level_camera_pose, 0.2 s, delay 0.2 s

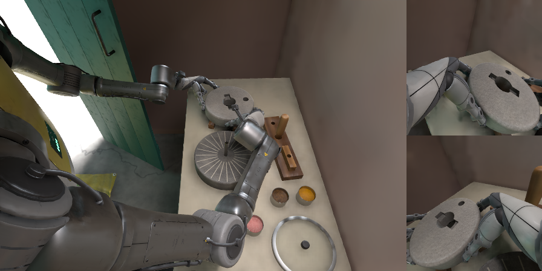R 123 713 657, -41 66 63, 87 7 49, 104, tips 8 -16 131, 25 121 132, 7 115 135, -11 44 71. L 11 713 767, 64 66 -39, -47 -6 -88, 104, tips 8 16 131, 24 -120 132, 7 -114 135, -11 -43 71. Base. Camera 1504, -3 78 62, 100 4 0
R531678414459566563587507549104t500500500i500500500m500500500r500500500 L503678442564566461453494412104t500500500i500500500m500500500r500500500 B500500500

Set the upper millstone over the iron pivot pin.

R527673417457564563585506553102t506539506i507459508m500487501 L506673438564564458449495414101t506461506i509537508m501510501
